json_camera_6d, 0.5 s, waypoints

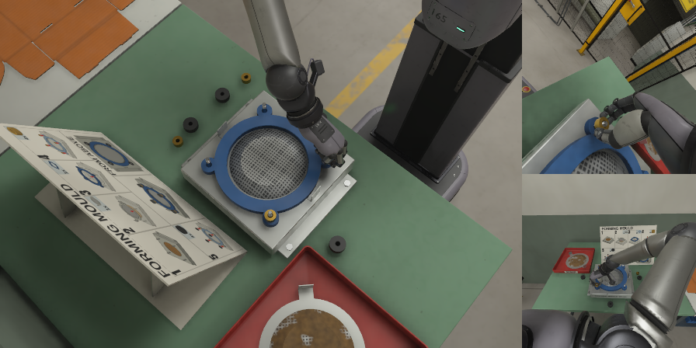R 128 -39 997, 3 39 92, 74 61 -29, 15, tips 12 24 104, 20 52 105, 4 51 105, -8 36 47. Base. Camera 991, -3 -39 -92
{"arm": {"position": [0.128, -0.039, 0.997], "rotation": [0.672, -0.689, 0.272, 0.740, 0.609, -0.286], "gripper": 0.015, "thumb": [0.012, 0.024, 0.104], "index": [0.020, 0.052, 0.105], "middle": [0.004, 0.051, 0.105], "ring": [-0.008, 0.036, 0.047]}, "base": [0.000, 0.000, 0.000]}

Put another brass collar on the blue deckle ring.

{"arm": {"position": [0.128, -0.035, 1.004], "rotation": [0.673, -0.688, 0.273, 0.739, 0.610, -0.286], "gripper": 0.000, "thumb": [0.013, 0.037, 0.100], "index": [0.019, 0.045, 0.103], "middle": [0.005, 0.045, 0.103], "ring": [-0.009, 0.037, 0.047]}, "base": [0.000, 0.000, 0.000]}
